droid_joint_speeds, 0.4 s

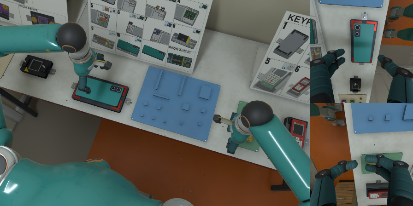R joints 138 109 -106 128 106 -85 45, 378 -347 941, 1 1 -100, 100 -1 1, 15, tips 0 -17 130, 12 15 131, -12 15 131. L joints 111 65 -59 116 -75 102 -101, 429 135 983, -1 -1 -100, -100 1 1, 79, tips 0 49 146, 12 -48 147, -12 -48 147. Torso joints 392. Base. Camera 134 -175 1794, 31 10 -94, 29 -96 -1

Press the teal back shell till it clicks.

done
